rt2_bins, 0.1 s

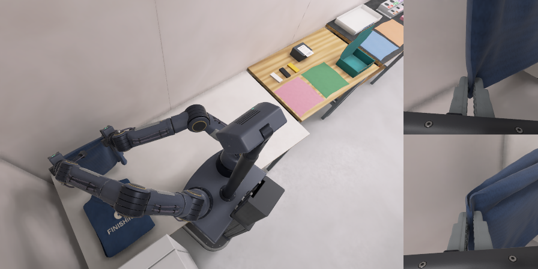R 574 233 374, 74 8 -66, -67 16 -73, 7. L 628 452 375, 75 8 -66, -66 17 -73, 7. Base. Camera -70 338 1355, 28 -38 -88, -76 -65 4

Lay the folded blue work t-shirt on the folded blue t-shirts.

0 130 134 128 129 126 129 241 128 134 128 128 128 128 241 128 128 128
